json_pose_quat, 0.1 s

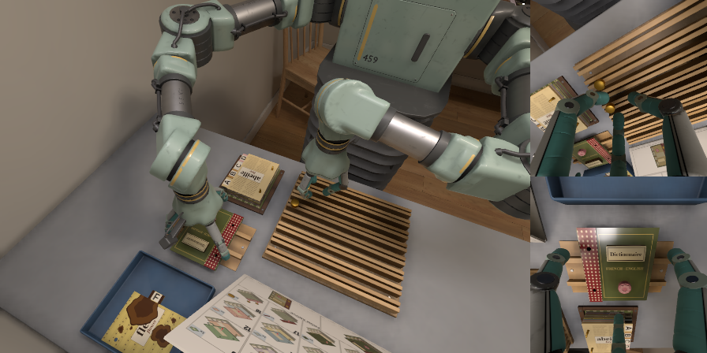R 606 -219 49, 0 -1 -100, -43 -90 1, 142, tips 0 -82 146, 71 41 146, -71 41 146. L 416 -35 90, 0 0 -100, -11 99 0, 32, tips 0 24 147, 21 -12 146, -20 -12 147. Base. Camera 770 4 588, -53 -26 -81, -47 88 2
{"right": {"position": [0.606, -0.219, 0.049], "rotation": [0.003, 0.975, -0.222, -0.001], "gripper": 0.142, "thumb": [0.000, -0.082, 0.146], "index": [0.071, 0.041, 0.146], "middle": [-0.071, 0.041, 0.146]}, "left": {"position": [0.416, -0.035, 0.090], "rotation": [0.001, -0.057, 0.998, 0.001], "gripper": 0.032, "thumb": [0.000, 0.024, 0.147], "index": [0.021, -0.012, 0.146], "middle": [-0.020, -0.012, 0.147]}, "base": [0.000, 0.000, 0.000]}

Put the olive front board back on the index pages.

{"right": {"position": [0.607, -0.219, 0.045], "thumb": [0.000, -0.083, 0.147]}, "left": {"thumb": [0.000, 0.024, 0.146], "index": [0.022, -0.013, 0.147], "middle": [-0.021, -0.012, 0.147]}}
